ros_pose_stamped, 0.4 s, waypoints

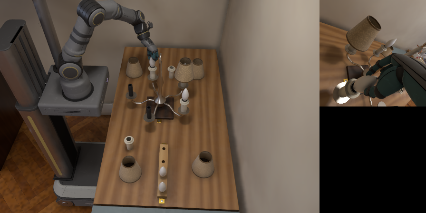R 409 206 230, 1 0 -100, 65 -76 0, 11, tips 5 21 105, 19 52 105, 6 38 58. Base. Camera 481 -927 1165, -2 65 -76, 100 4 1
pose: {position: {x: 0.4095, y: 0.2061, z: 0.2303}, orientation: {x: -0.939, y: -0.345, z: -0.003, w: 0.000}}
gripper: {position: 0.0111}
thumb: {thumb_x: 0.0047, thumb_y: 0.0212, thumb_z: 0.1046}
index: {index_x: 0.0194, index_y: 0.0520, index_z: 0.1051}
middle: {middle_x: 0.0058, middle_y: 0.0378, middle_z: 0.0584}
base: {forward: 0.0000, left: 0.0000, turn_left: 0.000}

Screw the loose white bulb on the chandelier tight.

pose: {position: {x: 0.4094, y: 0.2061, z: 0.2297}, orientation: {x: -0.939, y: -0.344, z: -0.003, w: 0.000}}
gripper: {position: 0.0114}
thumb: {thumb_x: 0.0143, thumb_y: 0.0192, thumb_z: 0.1045}
index: {index_x: 0.0124, index_y: 0.0558, index_z: 0.1050}
middle: {middle_x: 0.0058, middle_y: 0.0377, middle_z: 0.0576}
